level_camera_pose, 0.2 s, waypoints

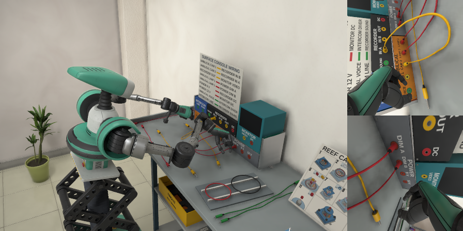R 286 873 1384, 20 68 -71, 96 1 28, 13, tips 15 27 125, 15 67 126, 7 43 74, -10 40 65, -21 39 59. L 100 875 1783, 28 68 68, -93 1 37, 13, tips 15 -27 125, 15 -67 125, 6 -44 74, -10 -41 66, -22 -39 60. Base. Camera 948, 0 43 90, 100 0 0
R572718596520568429596501528013t500500500i500500500m500500500r500500500l500500500 L525719696528568568407501537013t500500500i500500500m500500500r500500500l500500500 B500500500

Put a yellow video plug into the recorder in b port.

Lt500499500i500501500l500500499
